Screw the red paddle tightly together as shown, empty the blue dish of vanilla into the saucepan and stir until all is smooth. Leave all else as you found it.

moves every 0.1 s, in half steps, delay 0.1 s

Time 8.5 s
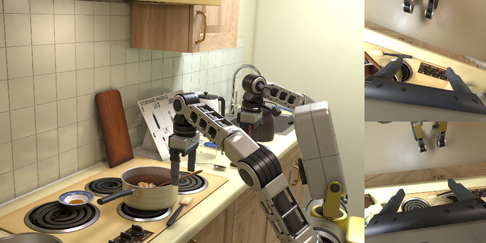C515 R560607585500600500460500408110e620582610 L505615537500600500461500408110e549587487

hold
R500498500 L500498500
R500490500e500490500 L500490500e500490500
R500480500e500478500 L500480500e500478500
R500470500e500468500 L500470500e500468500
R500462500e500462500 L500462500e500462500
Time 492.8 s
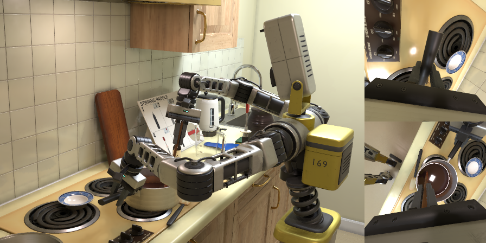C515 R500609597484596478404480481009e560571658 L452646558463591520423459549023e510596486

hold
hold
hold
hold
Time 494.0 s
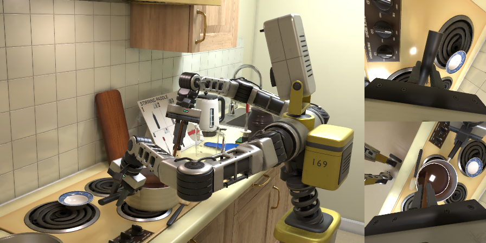C515 R499609597484596478404479481009e559571657 L452646558463591520423459549023e510596486

R445506493499500508500
R440506517503502510500
R455504543507504509500
R481502559510504506500
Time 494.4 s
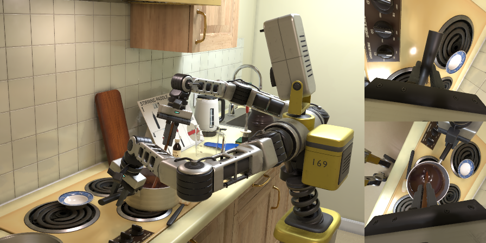C515 R488610597478595479405474481009e557572652 L452646558463591520423459549023e510596486

R516498558510502497500
R547494540507500492500
R559494508502500490500
R556494477497500490500
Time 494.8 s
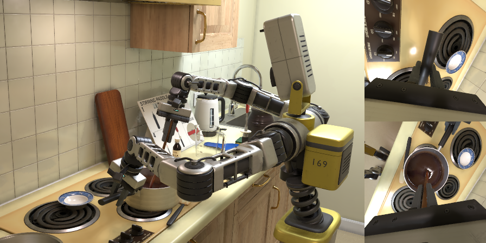C515 R493609608479597485405476481009e561570660 L452646558463591520423459549023e510596486

R527498453494498493500
R491500445489498500500
R458504464493498506500
R444506495498500510500
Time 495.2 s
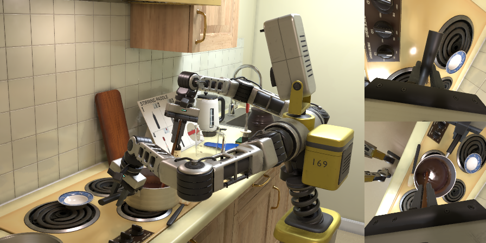C515 R496609598482596480404478481009e559571655 L452646558463591520423459549023e510596486

R461504530503502508500
R493500551507502503500
R530496538508502497500
R551496507504500491500
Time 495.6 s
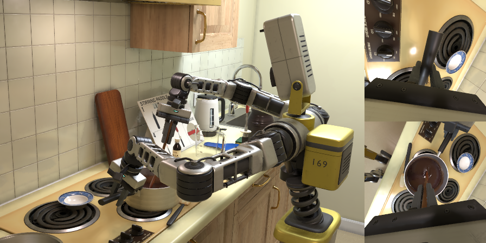C515 R491609605478596483405475481009e560571658 L452646558463591520423459549023e510596486

R530496473496498494500
R496500455492498499500
R466504472494500504500
R453504505501500509500
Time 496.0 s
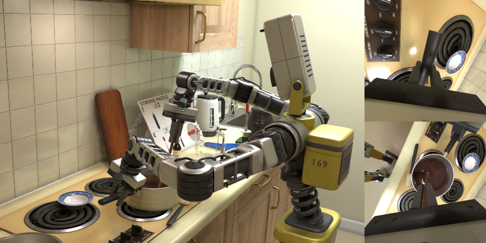C515 R495609599481596480404477481009e558571655 L452646558463591520423459549023e510596486

R477502536507502505500
R517498545507502498500
R544496524503500493500
R551496490497498490500
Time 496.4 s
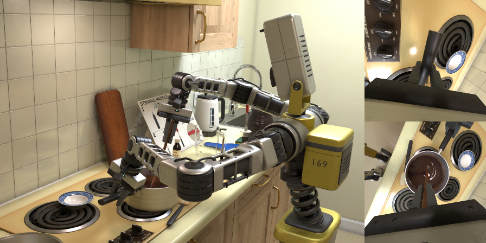C515 R493609606479596484405476481009e560571659 L452646558463591520423459549023e510596486

R527498459493498495500
R491500447491498501500
R456504464493500506500
R441506492498500510500
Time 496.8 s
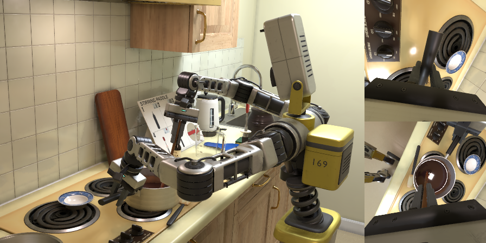C515 R496609598482596479404478481009e558572655 L452646558463591520423459549023e510596486

R452504529505502510500
R475502553510504506500
R510498557509502499500
R542496546507502492500
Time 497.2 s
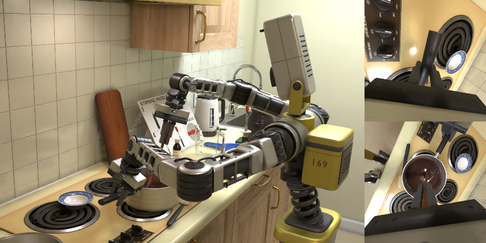C515 R488610604476596483405473482009e559572656 L452646558463591520423459549023e510596486

R560494517504500489500
R563494486498498489500e515486523
R545496457493498491500
R518500443489498496500
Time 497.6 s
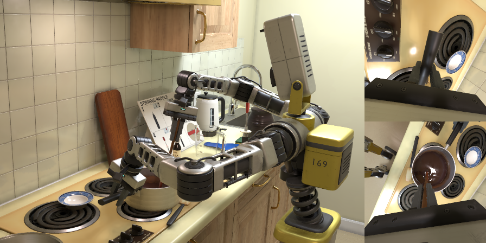C515 R500608606483597484404480481009e562569661 L452646558463591520423459549023e510596486

R485502438489498502500
R459504452491498507500
R441506475496500511500
R433506502499502513500
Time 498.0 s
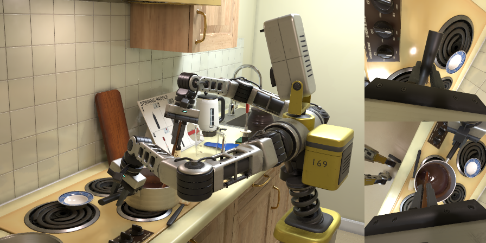C515 R495609595482596477405477481009e558571653 L452646558463591520423458549023e510596486

R441504531505502510500
R460502553510502508500
R492500564512504502500
R520498564511504498500
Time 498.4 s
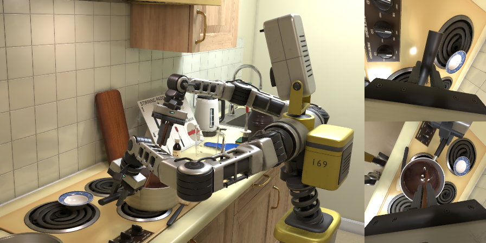C515 R485610602475595482406472481009e558572653 L452646558463591520423459549023e510596486

R548494549509502493500
R563494527504500489500
R567494498501498487500
R561496475496498488500
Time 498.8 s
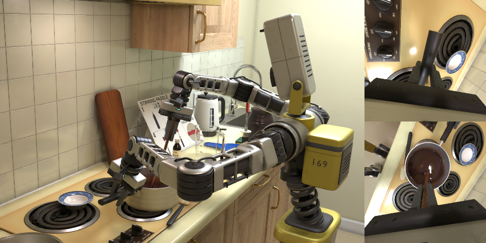C515 R495609611480597487404478481009e562569662 L452646558463591520423458549023e510596486

R542496452491498490500
R520498439490498494500
R493502435489498500500
R469502443489498506500
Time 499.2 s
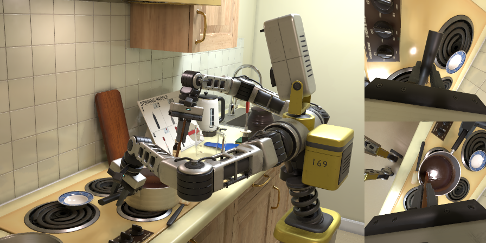C515 R503608600486597481404482481009e560570659 L452646558463591520423459549023e510596486

R446504462492498510500
R434506481496500511500
R432506508501502513500
R440506532506502513500
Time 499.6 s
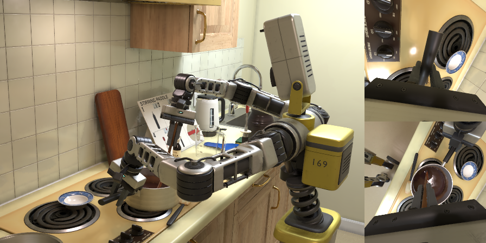C515 R491609593480595476405475481009e557572650 L452646558463591520423459549023e510596486

R460504553508504507500
R483500564511504504500
R512498567511504498500
R538496556511502494500
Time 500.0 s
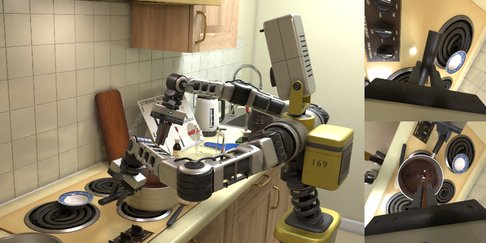C515 R484610605474595483406471482009e558572654 L452646558463591520423459549023e510596486

R557494535506500490500
R565494515502500488500
R565494489498500489500
R556496466494498489500
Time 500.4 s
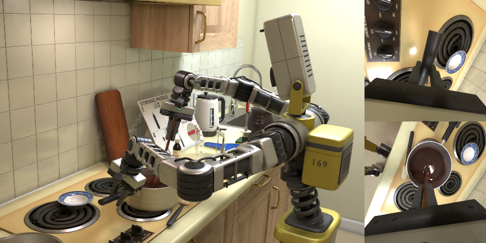C515 R496609611481597487404479481009e562569663 L452646558463591520423459549023e510596486

R532498450492498493500
R507500443491498496500
R489500451491498501500
R483500466492498503500
